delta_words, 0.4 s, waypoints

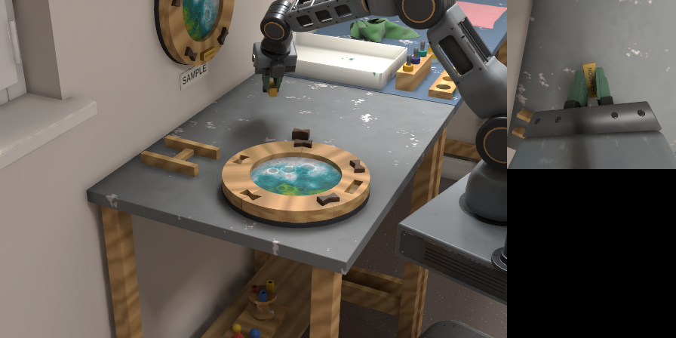R 39 646 1676, -8 90 42, 98 1 18, 17. Base. Camera 749, 0 47 88, 100 1 0

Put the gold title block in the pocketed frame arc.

R right 56 up 5 near 149 tipnear 1 cw 14 close 17 B500500500
